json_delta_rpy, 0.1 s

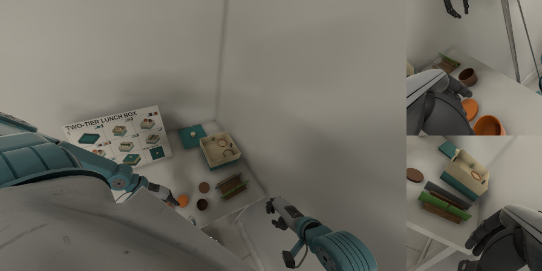R 330 -109 895, 0 0 -100, 79 61 0, 18, tips 15 30 124, 21 63 125, 4 63 125. L 155 264 823, -19 -18 -97, -67 74 -1, 69, tips 15 10 124, 16 -105 124, 6 -44 78. Base. Head 32 48. Camera 109 42 1443, 56 36 -75, 53 -85 0

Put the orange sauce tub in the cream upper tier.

{"left": {"grip": 0.75}}
